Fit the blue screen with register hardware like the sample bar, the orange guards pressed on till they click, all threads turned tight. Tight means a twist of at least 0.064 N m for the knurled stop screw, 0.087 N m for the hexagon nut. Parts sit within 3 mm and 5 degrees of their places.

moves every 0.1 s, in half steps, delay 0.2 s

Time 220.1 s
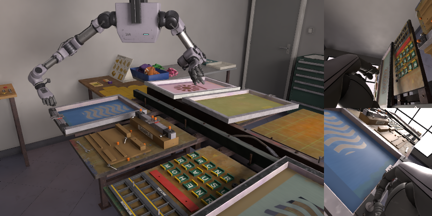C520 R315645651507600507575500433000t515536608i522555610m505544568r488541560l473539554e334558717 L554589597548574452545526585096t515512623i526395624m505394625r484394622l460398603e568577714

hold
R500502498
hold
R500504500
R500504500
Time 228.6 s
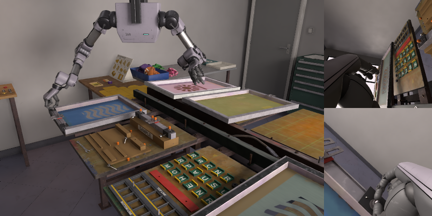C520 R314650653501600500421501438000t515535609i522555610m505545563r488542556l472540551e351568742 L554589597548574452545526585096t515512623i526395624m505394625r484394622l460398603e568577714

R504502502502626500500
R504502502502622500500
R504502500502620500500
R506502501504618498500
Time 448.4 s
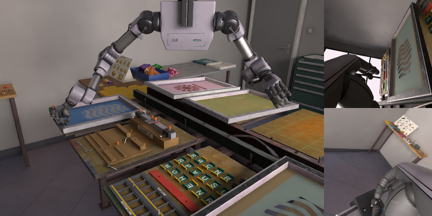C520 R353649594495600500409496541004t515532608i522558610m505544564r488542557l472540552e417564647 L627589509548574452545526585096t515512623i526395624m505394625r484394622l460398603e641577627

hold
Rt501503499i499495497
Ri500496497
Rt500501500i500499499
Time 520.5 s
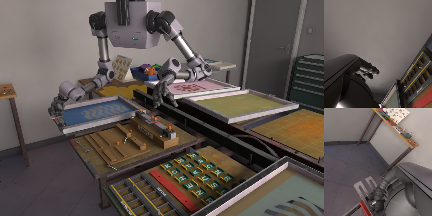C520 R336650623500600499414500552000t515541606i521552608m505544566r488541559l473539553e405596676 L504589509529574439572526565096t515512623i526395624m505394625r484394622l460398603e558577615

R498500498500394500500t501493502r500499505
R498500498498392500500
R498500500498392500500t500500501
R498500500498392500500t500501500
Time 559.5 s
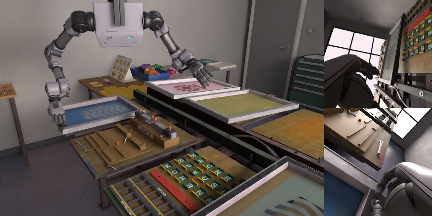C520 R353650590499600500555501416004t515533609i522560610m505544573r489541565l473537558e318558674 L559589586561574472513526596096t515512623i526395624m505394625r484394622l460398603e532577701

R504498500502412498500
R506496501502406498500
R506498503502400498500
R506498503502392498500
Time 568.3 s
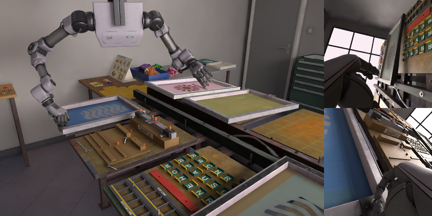C520 R354650590499600501595501468000t515536608i522556610m505543569r489540561l473537556e307553653 L559589585561574472513526596096t515512623i526395624m505394625r484394622l460398603e532577701

R498500500498588500500
R498500502498592500500m500500497r500501498l500501498
R498500502498594500500
R498502502500598502500t502509496m500501498r500501498l500501498
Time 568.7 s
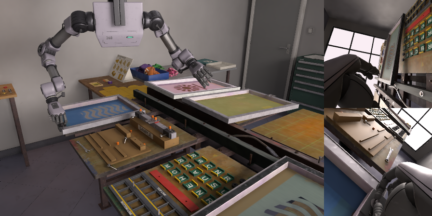C520 R353650590500600501558501419000t515536608i522556610m505544566r488541558l473538554e314556669 L559589586561574472513526596096t515512623i526395624m505394625r484394622l460398603e532577701

R498502502500608502500
R500502504500616502500
R500502504500618502500m500501499r500501499l500501499
R500502504500620502500
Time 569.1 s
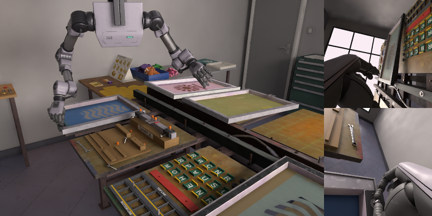C520 R353650590501600501491501400000t514536609i522556610m505544564r488542556l473539552e334567685 L559589586561574472513526596096t515512623i526395624m505394625r484394622l460398603e532577701

R502502504500622502500
R502502504500618502500
R504502504502620502500
R504502504502618502500
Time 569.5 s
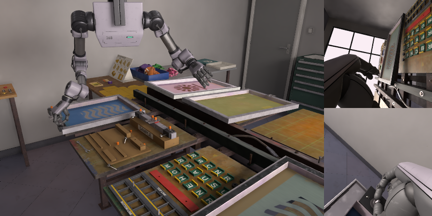C520 R353650591501600500419501441000t514536609i522556610m505545563r488543556l472539551e360580686 L559589586562574472513526596096t515512623i526395624m505394625r484394622l460398603e532577701

R506502505502618500500
R506502503502594500500
R504500502504550500500
hold
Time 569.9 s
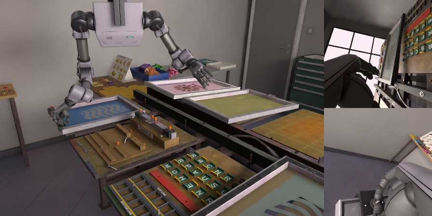C520 R353650591501600499402501519000t514536609i522556610m505545563r488543556l472540551e373590671 L559589585561574472513526596096t515512623i526395624m505394625r484394622l460398603e532577701

hold
hold
R500502500500498500500t501504498i499495497
R498502500500488500500t500499500i500499500
R496502500500448500500i500501500
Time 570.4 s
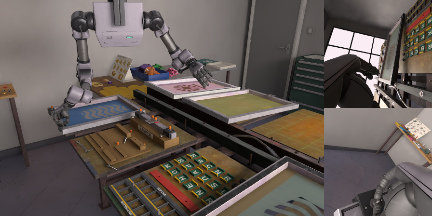C520 R353650592501600500405501531000t515536609i522556610m505545563r488543556l472540551e373592665 L559589585561574472513526596096t515512623i526395624m505394625r484394622l460398603e532577701

R494502497500408500500t500499500
R496500500500386500500t500499500i500502500
R496498498498378500500t500498500i500502500
R496498498498378500500t500497500i500503500
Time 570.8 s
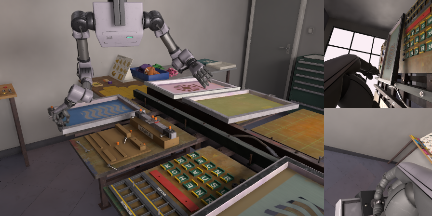C520 R353650591501600501400501499001t515535609i522556610m505545563r488543556l472540551e372590672 L559589585561574472513526596096t515512623i526395624m505394625r484394622l460398603e532577701

R496498496498378500500
R498498496498376500500t500499500m500500501r500500501
R500498496498378498500t500501500i500501500m500499505r500498505l500499504
R502498496498380498500t501501500m500500506r500499505
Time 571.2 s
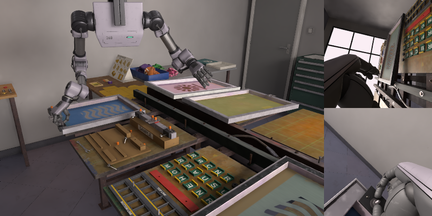C520 R352650591500600502436501423005t515532608i522559610m505545563r488543556l472540551e357579687 L559589586561574472513526596096t515512623i526395624m505394625r484394622l460398603e532577701

R502498496498384498500t501501500m500500506r500499505l500499505
R502498496498390498500m500500506r500499505l500499505
R502498496498400498500m500499505r500499505
R504498496500406498500r500499504
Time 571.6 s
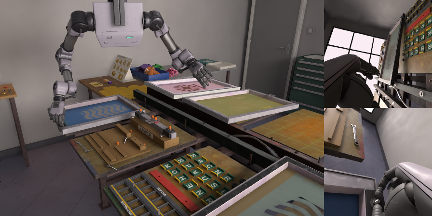C520 R353650590499600501514501401005t515532608i522560610m505545569r488542561l473538555e331565684 L559589586561574472513526596096t515512623i526395624m505394625r484394622l460398603e532577701

R504498498500408498500m500499502l500500501
R502498498502412498500l500500501
R504498500502414498500
R506498499502410498500
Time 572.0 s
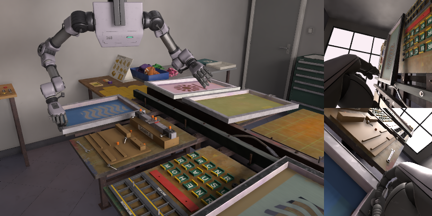C520 R353650590499600500573501432004t515533609i522560610m505544574r489540566l473538559e312554667 L559589585561574472513526596096t515512623i526395624m505394625r484394622l460398603e532577701

R506498501502400498500
R504496500500418498500
R504496500500456498500
hold
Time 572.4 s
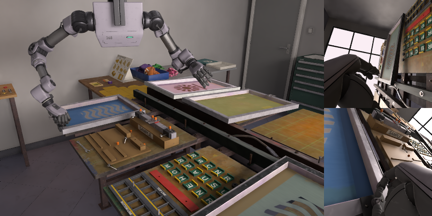C520 R354650590499600500599501489004t515533609i522560610m505543574r489540566l473538559e308554652 L559589586562574472513526596096t515512623i526395624m505394625r484394622l460398603e532577701

hold
R500500500502500500500
hold
hold
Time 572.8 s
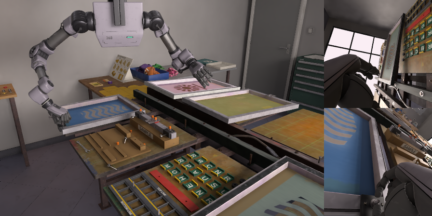C520 R354650590500600499600501508004t515533609i522560610m505543574r489540566l473538559e310558649 L559589585561574472513526596096t515512623i526395624m505394625r484394622l460398603e532577701

R498500500t500503500i500496500
R498500500500502500500t500505500i500495500
R498500500500506500500i500495500
R500500500500512500500t500504500i500494500
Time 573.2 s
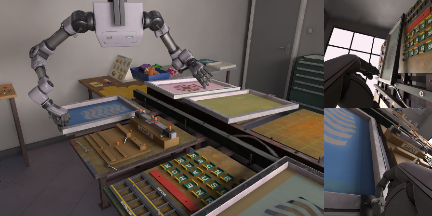C520 R354650590500600500600500508002t516534609i522558610m505543574r489540566l473538559e310558649 L559589586561574472513526596096t515512623i526395624m505394625r484394622l460398603e532577701

R500500500500542500500t500500499i500498499
R498502500500574500500t501503498i500496497m500500498r500500499l500500499
R496502500500590500500m500500497r500500497l500500497
R496500500498588500500t501505498i499494497m500500497
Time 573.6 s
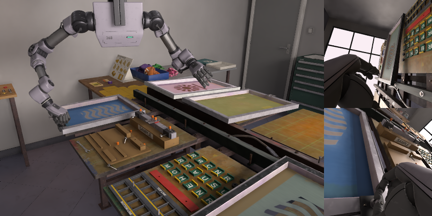C520 R354650590499600500599501488000t515535609i522555611m505543574r489540566l473538559e308555650 L559589585561574472513526596096t515512623i526395624m505394625r484394622l460398603e532577701

R498500500498586500500t501506498i500493497m500500497r500500497
R498500502498590500500m500500497r500500497l500500498
R498502502498592500500t501507497i499492496m500500497l500500498
R498502502498592500500t501508496i499492495m500500497r500500497l500500498
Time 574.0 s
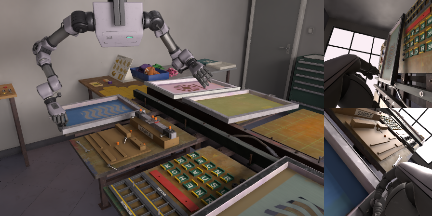C520 R353650590500600501573501432000t515536608i522555610m505543570r489540562l473538557e310553663 L559589585561574472513526596096t515512623i526395624m505394625r484394622l460398603e532577701

R498502502500600502500t501509496i499491495m500500497r500501497l500500498
R500502504500608502500
R500502504500618502500t502509496m500500497r500501498l500501498
R500502504498620502500
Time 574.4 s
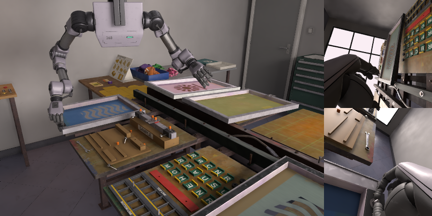C520 R353650590500600501515501401000t515536609i522555610m505543567r488541559l473538554e326563681 L559589586561574472513526596096t515512623i526395624m505394625r484394622l460398603e532577701

R500502504498624502500i499491494m500501498r500501498l500501498
R502502504500624502500
R504502502500622500500
R504502502500622500500m500501499r500501499l500501499
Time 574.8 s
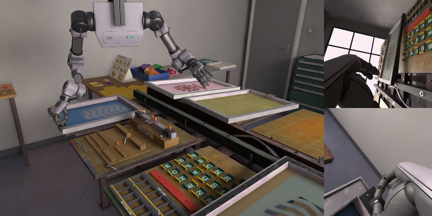C520 R352650591501600500436501423000t515536609i522555610m505544564r488542557l473539552e353576688 L559589586562574472513526596096t515512623i526395624m505394625r484394622l460398603e532577701

R504502502502622502500
R506502501502624502500
R506502501502598500500
R504502500502550500500
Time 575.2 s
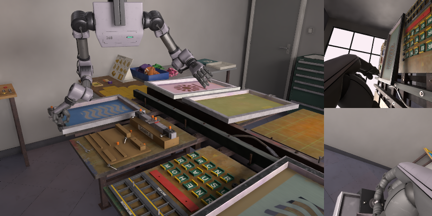C520 R353650592501600499400501498000t515536609i522555610m505545563r488543555l472540551e371588676 L559589586562574472513526596096t515512623i526395624m505394625r484394622l460398603e532577701

hold
R500502500
hold
Rt501505498i500495497
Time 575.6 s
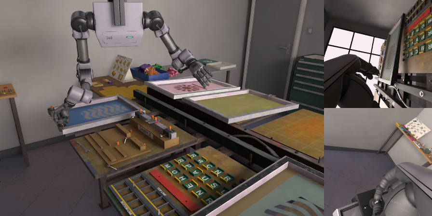C520 R353650592500600499405501531000t515536609i522555610m505545563r488543555l472540551e373592665 L559589585561574472513526596096t515512623i526395624m505394625r484394622l460398603e532577701

R498502498502496500500t500501500i500499500
R496502496500470500500t500499500i500501500
R496502496500428500500t500499500
R496502500500396500500t500498500i500502500
R496500500500380500500t500498500i500502500
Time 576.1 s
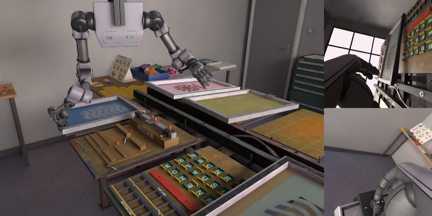C520 R353650591501600500402501518000t515535609i522555610m505545563r488543555l472540551e373592666 L559589585561574472513526596096t515512623i526395624m505394625r484394622l460398603e532577701

R496500498498378500500t500496500i500504500
R498500496498380500500i500503500
R500498498498380500500
R500498496498380500500t500501500i500501500m500499505r500498504l500499504
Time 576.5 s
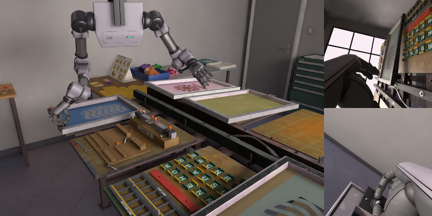C520 R352650591500600501420501440005t515532609i522558610m505545563r488543555l472540551e365584683 L559589585561574472513526596096t515512623i526395624m505394625r484394622l460398603e532577701

R500498498498380498500m500500506r500497506
R502498496498380498500t501502500m500500506r500497507l500499505
R502498496498388498500m500500506r500499506l500499505
R502498496500396498500m500499505r500500505
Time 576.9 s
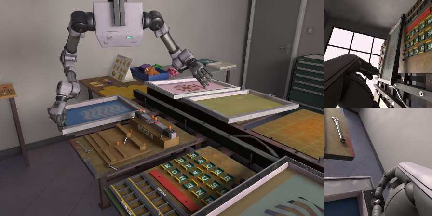C520 R352650590500600501492501400005t515532609i522560610m505545568r489541560l473539554e341571687 L559589586561574472513526596096t515512623i526395624m505394625r484394622l460398603e532577701

R502498496500404498500m500499504l500499503
R504498498500406498500
R504498498500412500500
R504498500500412500500
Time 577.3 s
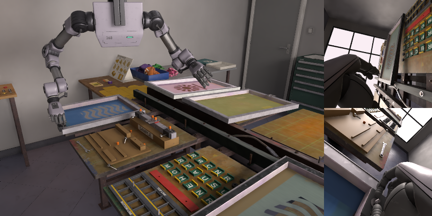C520 R353650589499600500560501420004t516533609i522560610m505544573r489540566l473538559e318558674 L559589585561574472513526596096t515512623i526395624m505394625r484394622l460398603e532577701

R504498500500412498500
R504498500502406498500
R504498500502400498500
R506498501502390498500
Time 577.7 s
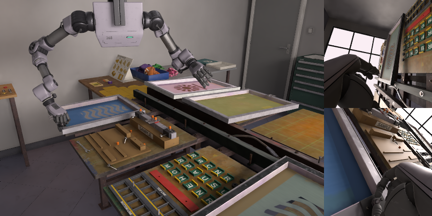C520 R353650590499600499595501470004t516533609i522560610m505544574r489540566l473537559e307552656 L559589585561574472513526596096t515512623i526395624m505394625r484394622l460398603e532577701

R504498502502384498500
R504500502502380500500
R504500502502388500500
R504498500502424500500
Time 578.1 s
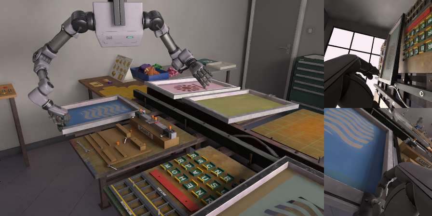C520 R354650590500600499590501544004t516533609i522560610m505544574r489540566l473537559e315564647 L559589585562574472513526596096t515512623i526395624m505394625r484394622l460398603e532577701

hold
hold
hold
R500500500500508500500t500502500i500498500
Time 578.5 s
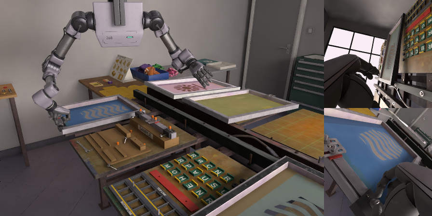C520 R354650590500600500562500578004t516533609i522560610m505544574r489540566l473537559e328578644 L559589585561574472513526596096t515512623i526395624m505394625r484394622l460398603e532577701

R498500500500516500500t500505500i500494500
R496500500500516500500
R500500500500518500500t500504500i500494500
R500500500500550500500t500499499i500498499
